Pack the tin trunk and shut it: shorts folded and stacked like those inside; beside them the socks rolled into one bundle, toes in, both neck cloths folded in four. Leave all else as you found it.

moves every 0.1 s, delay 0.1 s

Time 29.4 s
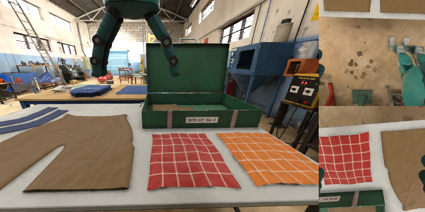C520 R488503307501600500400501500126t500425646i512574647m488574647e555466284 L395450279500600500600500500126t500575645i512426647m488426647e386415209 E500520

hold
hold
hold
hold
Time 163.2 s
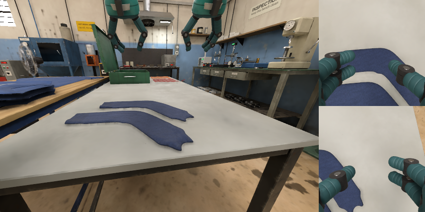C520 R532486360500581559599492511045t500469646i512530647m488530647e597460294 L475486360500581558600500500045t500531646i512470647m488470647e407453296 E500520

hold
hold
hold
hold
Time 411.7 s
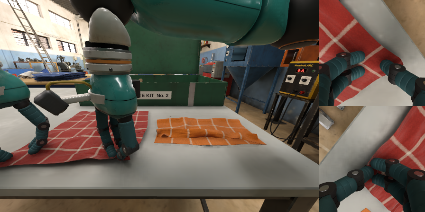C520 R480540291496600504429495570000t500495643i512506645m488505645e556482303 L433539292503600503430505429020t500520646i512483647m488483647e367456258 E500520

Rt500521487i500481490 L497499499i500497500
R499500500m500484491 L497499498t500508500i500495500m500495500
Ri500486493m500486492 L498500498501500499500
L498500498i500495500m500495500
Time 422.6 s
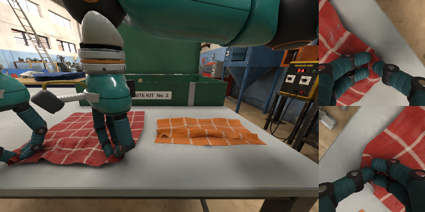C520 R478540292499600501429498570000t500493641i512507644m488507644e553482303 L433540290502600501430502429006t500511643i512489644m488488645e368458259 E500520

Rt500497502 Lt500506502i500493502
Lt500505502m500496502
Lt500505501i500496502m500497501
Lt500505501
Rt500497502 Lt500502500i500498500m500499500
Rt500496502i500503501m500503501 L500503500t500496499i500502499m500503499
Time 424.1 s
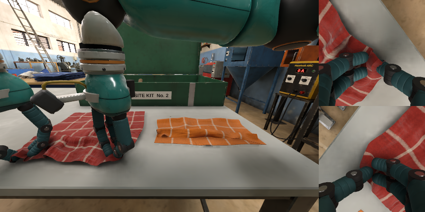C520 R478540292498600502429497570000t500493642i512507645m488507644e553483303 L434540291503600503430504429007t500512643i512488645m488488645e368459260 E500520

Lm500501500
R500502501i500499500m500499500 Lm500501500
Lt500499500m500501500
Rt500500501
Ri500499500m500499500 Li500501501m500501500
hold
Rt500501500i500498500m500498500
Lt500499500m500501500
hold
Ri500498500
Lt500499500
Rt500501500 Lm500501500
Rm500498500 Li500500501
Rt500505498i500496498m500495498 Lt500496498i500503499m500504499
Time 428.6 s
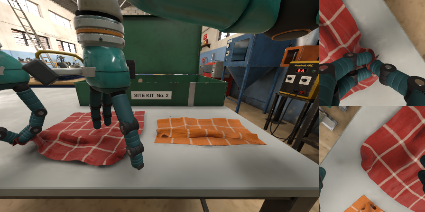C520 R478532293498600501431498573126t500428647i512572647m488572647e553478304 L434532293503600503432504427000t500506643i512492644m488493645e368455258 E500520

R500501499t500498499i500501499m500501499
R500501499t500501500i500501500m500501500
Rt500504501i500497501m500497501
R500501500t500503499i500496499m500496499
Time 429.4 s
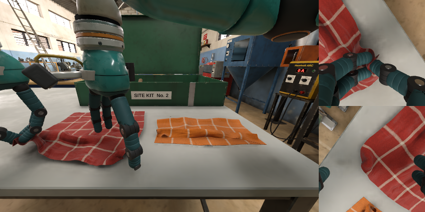C520 R478533293498600501431498573114t500433646i512564647m488564647e553479304 L434532293503600503432504427000t500506643i512492644m488493645e368455258 E500520

R500501500t500507500i500495500
R500501499t500501500i500495500m500495500
R500501499t500507500i500495500m500495500
R500501500t500501500i500495500m500495500
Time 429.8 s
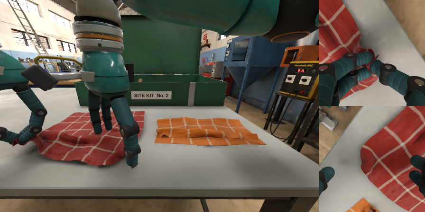C520 R478534292498600501431498572102t500439646i512558647m488559647e553479304 L434532293503600503432504427000t500506643i512492644m488493645e368455258 E500520

R500501500t500507500i500495500m500495500
R500501500t500502500i500495500m500495500
R499501500500499500500t500507499i500495500m500495500
R499501500t500502499i500495500m500495500
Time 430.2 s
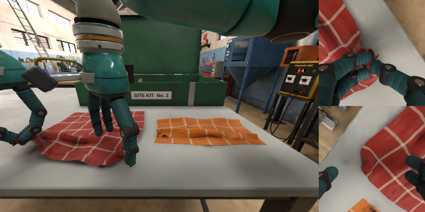C520 R478534292498600501431498572091t500445646i512552646m488553647e553479304 L434532293503600503432504427000t500506643i512492644m488493645e368455258 E500520

R500501500t500507500i500495500m500495500
R500501499t500502500i500495500m500495500
R500501499t500507500i500495500m500495500
R500502500t500502500i500496500m500495500
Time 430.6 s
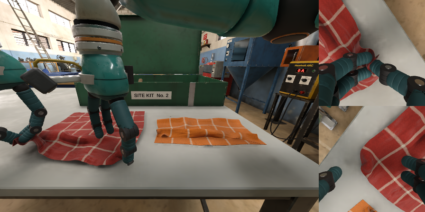C520 R478534292498600501430498571080t500450645i512547646m488547647e552480304 L434532293503600503432504427000t500506643i512492644m488493645e368455258 E500520

Rt500507500i500495500m500495500
R500501500t500502500i500496500m500495500
R499501499t500507500i500495500m500495500
R499501499500499500500t500504500i500496500m500495500
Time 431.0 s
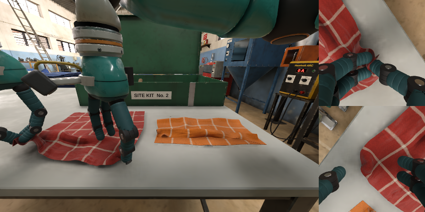C520 R478535292498600501430498571069t500455645i512542646m488542647e552480304 L434532293503600503432504427000t500506643i512492644m488493645e368455258 E500520

R500501500t500505500i500495500m500495500
R500501500t500505500i500495500m500495500
R500501500t500505500i500495500m500495500
R500501499t500505500i500495500m500496500
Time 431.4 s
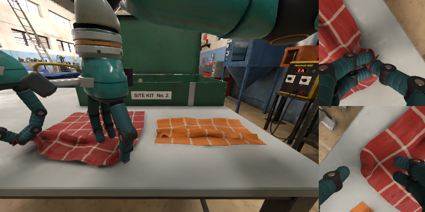C520 R478535292498600501429498571058t500462645i512536646m488536647e552480303 L434532293503600503432504427000t500506643i512492644m488493645e368455258 E500520

R500501499t500505500i500495500m500496500
R499501500t500502500i500498500m500498500
R499501500t500506499i500496499m500495499
Rt500501500i500499500m500499500
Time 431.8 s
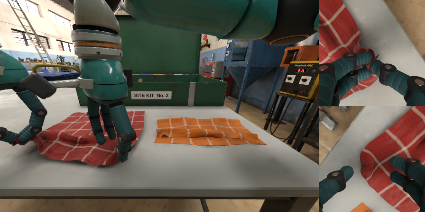C520 R477536292498600501429498571049t500466645i512532646m488532647e552480303 L434532293503600503432504427000t500506643i512492644m488493645e368455258 E500520

Rt500505499i500496499m500496499
Rt500499500i500500501m500501500
hold
Ri500502501
R500502500i500501500
R500504501t500499501i500501500
R500506501
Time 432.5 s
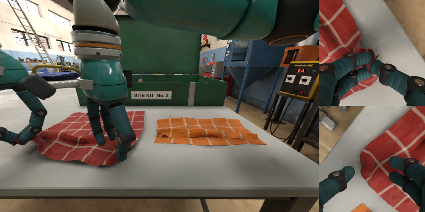C520 R477536292498600501429498571046t500468645i512531647m488531646e552481303 L434532293503600503432504427000t500506643i512492644m488493645e368455258 E500520

R499506501500499499500t500499501i500502500m500502501
R499507501t500499500
R499507501500500500500
R499505501
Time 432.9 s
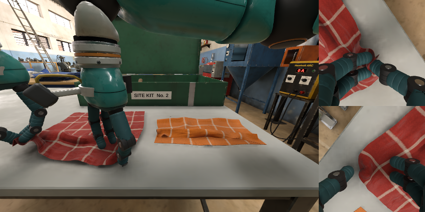C520 R477539292499600501429499570049t500467646i512532647m488532647e551482303 L434532293503600503432504427000t500506643i512492644m488493645e368455258 E500520

R499503501t500501500i500499500m500499500
R499503501t500501500
R499503501
R498503502t500505499i500496499m500496499
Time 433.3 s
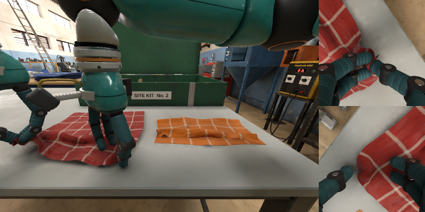C520 R477540293499600501429499570050t500465646i512532647m488532647e551483303 L434532293503600503432504427000t500506643i512492644m488493645e368455258 E500520

R498503502t500510498i500494499m500493499
R498503502t500514497i500491498m500491498
R498502503t500510498m500493499
R498502502t500510498i500492499m500492499
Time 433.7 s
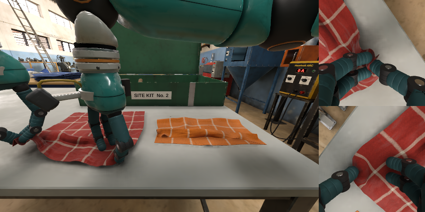C520 R476540293499600501429499570032t500476643i512525645m488525645e551483303 L434532293503600503432504427000t500506643i512492644m488493645e368455258 E500520

R498501502t500508498i500492499m500492499
R499501502t500507499i500493499m500493499
R499501502t500506499i500494499m500494499
R498501502t500505500i500495500m500495500
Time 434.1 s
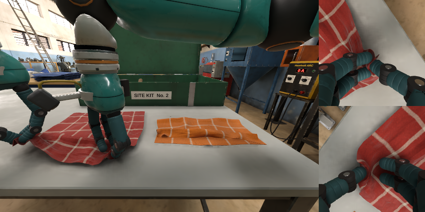C520 R475541294499600501429498570015t500485642i512517644m488517644e550483303 L434532293503600503432504427000t500506643i512492644m488493645e368455258 E500520

Rt500504500i500495500m500495500
R499500501
Rt500499501i500499501m500499501
Rt500497502i500501501m500501501
Ri500502502m500502502
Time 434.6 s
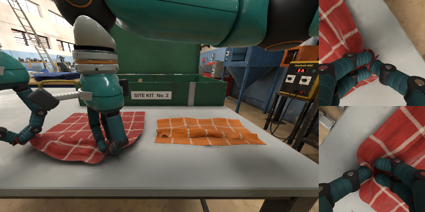C520 R475541295499600501429498570006t500489642i512512644m488512644e549483303 L434532293503600503432504427000t500506643i512492644m488493645e368455258 E500520

Rt500497502
Rt500497502
Ri500502501m500502501
R499502501t500497501i500503501m500503501
Rt500497501
hold
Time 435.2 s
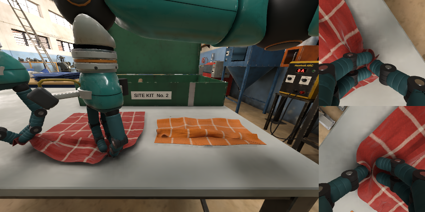C520 R474540295499600501429498570011t500486644i512514646m488513646e549483303 L434532293503600503432504427000t500506643i512492644m488493645e368455258 E500520

R500503500501500501500t500499501
R499503501t500501500i500499500m500499500
Rt500506499i500495499m500495499
Rt500508497i500493498m500493498
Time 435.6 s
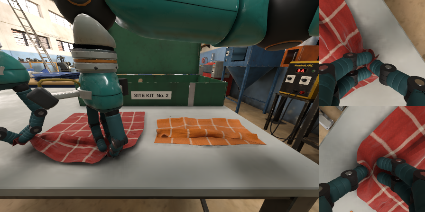C520 R474540295498600502429497570012t500485644i512514646m488514646e549483303 L434532293503600503432504427000t500506643i512492644m488493645e367455258 E500520

R499503501t500508497i500494498m500494498
Rt500506498i500495499m500495499
R500502500
hold
Rt500503499i500497499m500497499
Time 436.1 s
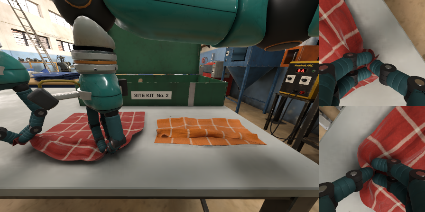C520 R474541296498600502429497570000t500493642i512507644m488507644e549483303 L434532293503600503432504427000t500506643i512492644m488493645e368455258 E500520

R501502500500500500500t500504499i500496499m500496499
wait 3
R500502499500500500500m500496499
hold
hold
R501500500t500504498i500496499e501496501
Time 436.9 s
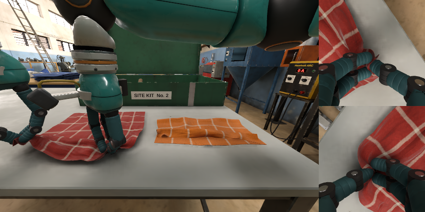C520 R474540295498600503429496570000t500493643i512507644m488507644e549483303 L434532293503600503432504427000t500506643i512492644m488493645e368455258 E500520

R501498500
R501494500499501500500
R501491500t500505499m500496499
R502490500500502500500
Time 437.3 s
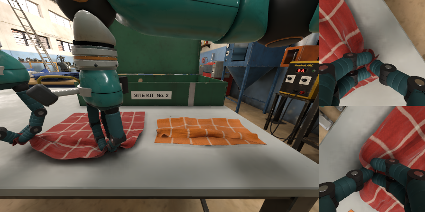C520 R474539295498600502430497571000t500493643i512506645m488507645e550481303 L434532293503600503432504427000t500506643i512492644m488493645e368455258 E500520

R502489500
R501489500499501499500t500505498i500495498m500494498
R501490500499501499500t500506498
R501493500
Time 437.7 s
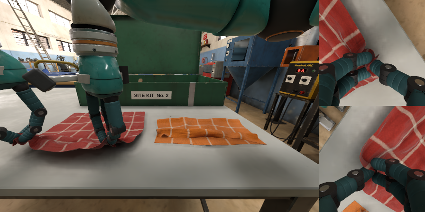C520 R475534295499600501431498572000t500494643i512507645m488507645e550479304 L434532293503600503432504427000t500506643i512492644m488493645e368455258 E500520

R501494500
Rt500506497i500494498
hold
hold
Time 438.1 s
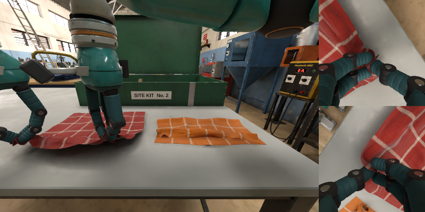C520 R475532295499600501431498573000t500494644i512507645m488507646e550477304 L434532293503600503432504427000t500506643i512492644m488493645e368455258 E500520

hold
R500495501500502500500m500493498 L500495502500499500500
R500489502501503500500 L499489503501498501500
R500483504502504500500 L498482505501496501500
R499479504502505500500i500494498 L497477506501495500500
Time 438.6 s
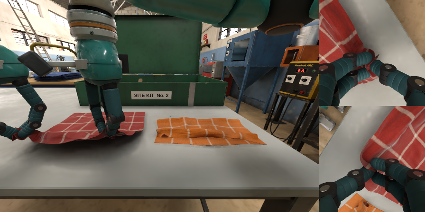C520 R475529296499600502434497575000t500494644i512506645m488506646e550476304 L434529293502600503434504425000t500506643i512492644m488493645e368454258 E500520

R499477504501505499500t500507497 L497475507501495500500
R499476504502505499500 L498475507502495501500
R500476504502505500500 L498475506501495501500
R500476504502506500500m500493497 L497475506501495500500e501489496
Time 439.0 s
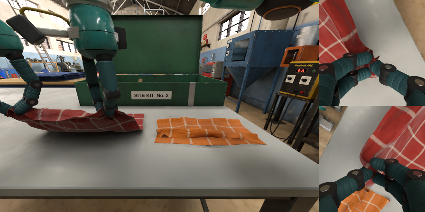C520 R475519298500600505439495579000t500494644i512506646m488506646e549470304 L432518297501600506440505420000t500506643i512492644m488493645e368451256 E500520

R500477504502505500500e498482500 L497475506502495500500
R498476503502504500500e498475499 L498475505502496500500
R498476503502503500500e500472499 L498475504502496500500
R499476503502503500500e499474498 L498475503502497500500
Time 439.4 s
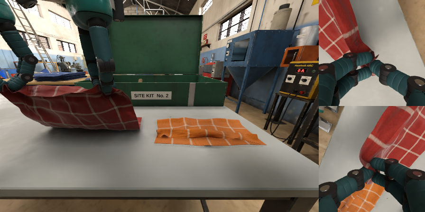C520 R474509300500600508445493583000t500494644i512506646m488506646e548463304 L431507299500600508445507417000t500506643i512492644m488493645e368447254 E500520

R500477502502503500500 L498475503502497500500
R499475502502503501500 L498473504502497500500
R499477502502503501500e500480497 L498476502502497499500i500506499
R499476503503503500500e499472495 L499475502503497499500
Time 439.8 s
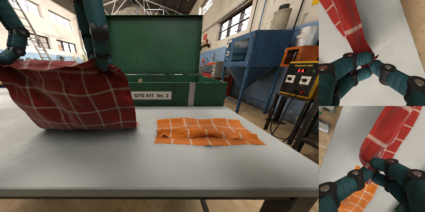C520 R474498301500599511449490586000t500494644i512506646m488506646e547453303 L430496301500599511449510414000t500506643i512492644m488493645e368444253 E500520

R499476502502503500500e499475494 L498474502502497500500e500494498
R498475502502503501500 L498473503502497500500t500493497m500506498
R499477502502503500500 L499476503502497500500
R499476502502502500500e498478493 L499475503502497500500t500492497
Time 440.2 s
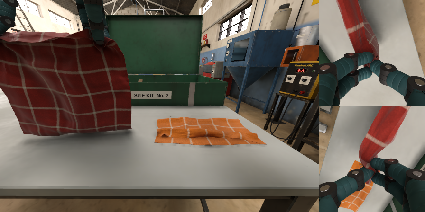C520 R473488302500599515453487587000t500494644i512506646m488506646e547443301 L429485302500599515453513413000t500506643i512493645m488493645e368442252 E500520

R499481502502502500500e500479493 L498480502502498500500i500506498m500506498
R500486501e500483494 L499485501501498500500m500507497
R500494501501501500500 L499493501t500492496i500507497
R500498501
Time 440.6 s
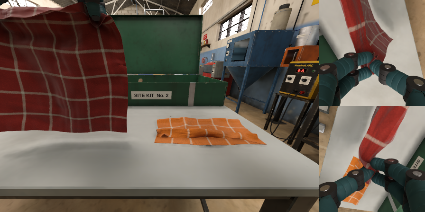C520 R473480303500598517455485588000t500494644i512506646m488506646e547435299 L429477303500599517456515411000t500506643i512493645m488494645e369440253 E500520

R500500500
hold
hold
hold
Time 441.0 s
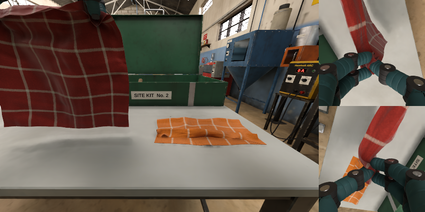C520 R473480303500598518456484588000t500494644i512506646m488506646e547434298 L429477303499599517456515411000t500506643i512493645m488494645e369440253 E500520

hold
hold
hold
R500504503500502501500 L500505501501498499500
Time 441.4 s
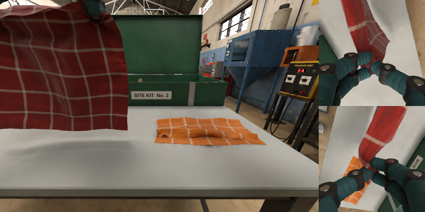C520 R473480303500598518456484588000t500494644i512506646m488506646e547434298 L429477303499599517456515411000t500506643i512493645m488494645e369440253 E500520

R501509507500503501500 L500510503501496499500
R501513511 L499516508500495499500
R500516515500502500500 L499519512500495499500
R500517518500501500500 L499519515500496499500
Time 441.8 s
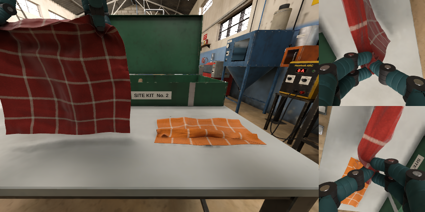C520 R473484306500598518459484590000t500494644i512506646m488506646e547437299 L429482305500598517462516409000t500506643i512493645m488494645e369441253 E500520

R500516518 L499518518500497500500
R500515518499500500500 L500517519500498500500
R500516518 L500516519499498500500
R500515519 L500516519
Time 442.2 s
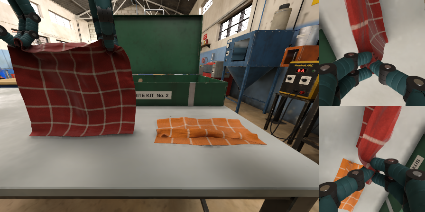C520 R473491314500599516459485590000t500494644i512506646m488506646e547442301 L429490313500599517466516407000t500505643i512493645m488495645e370444257 E500520

R500515519 L500516520500499500500
R500515518499500500500 L500516519500499500500t500492496
R500516518 L500516519499499500500
R500516518499500500500 L500517519499499500500
